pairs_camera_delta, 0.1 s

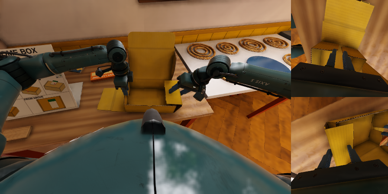R 150 -24 520, -43 36 83, -90 -20 -38, 49. L -98 -31 530, 1 59 81, 2 -81 59, 21. Base. Head 3 55. Camera 490, 0 -58 -81

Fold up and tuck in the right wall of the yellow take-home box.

R: position x=-11 y=+8 z=+12 rotation rx=+4.6 ry=+9.9 rz=-3.9 grip=-6 | L: position x=-2 y=+12 z=+13 rotation rx=-1.6 ry=-0.4 rz=-0.1 grip=+3 | base forward=+0 left=+0 turn_left=+0.0
